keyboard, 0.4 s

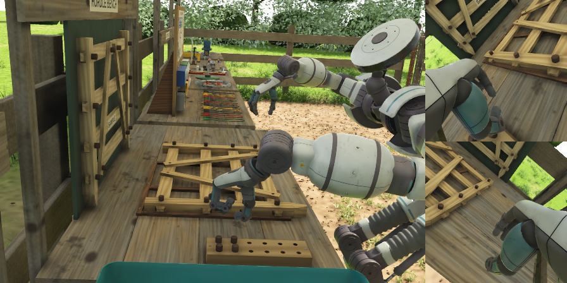R 267 428 1970, 1 100 0, -98 1 -19, 52, tips 21 22 153, 30 94 155, 5 94 155. L 71 513 1004, -3 100 1, 84 3 -54, 12, tips 24 -35 133, 26 -81 135, 9 -55 92. Base. Camera 588, 1 29 96, 100 -5 0

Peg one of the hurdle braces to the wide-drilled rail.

R> x1 L> d9 s80 x1
